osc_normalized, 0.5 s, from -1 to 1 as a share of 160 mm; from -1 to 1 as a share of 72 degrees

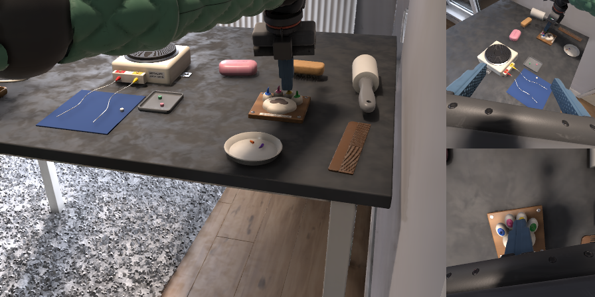R 1032 203 46, 15 11 -98, 82 -57 6, 0. L 604 438 270, 81 -16 -56, -25 -97 -8, 110. Camera 569 -604 444, 32 80 -51, 92 -39 -4

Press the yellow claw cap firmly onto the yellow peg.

[0.009, 0.002, 0.063, 0.000, 0.000, 0.000, 1.00, 0.007, 0.002, -0.006, 0.000, 0.000, 0.000, -1.00]
